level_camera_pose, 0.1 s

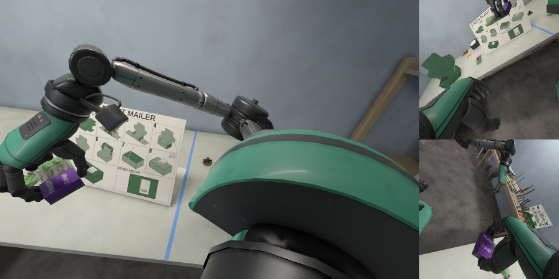R -247 266 212, -9 99 14, -68 4 -73, 51, tips 15 10 124, 24 75 125, 7 76 126, -10 43 56, -22 42 51. L -432 342 -94, 0 100 1, 15 1 -99, 56, tips 15 -11 124, 21 -83 125, 4 -83 125, -12 -83 121, -28 -86 109. Base. Head -64 31. Camera 532, 6 55 83, 99 -12 0
R438566303491599514432504427051t500500500i500500500m500500500r500500500l500500500 L392586227500600501515501401056t500500500i500500500m500500500r500500500l500500500 B500500500 E500500

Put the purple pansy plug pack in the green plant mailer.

R437575291491599513442506419036t500514499i499495499m499494498 L392584226500600500515500401057t500499501i500501501
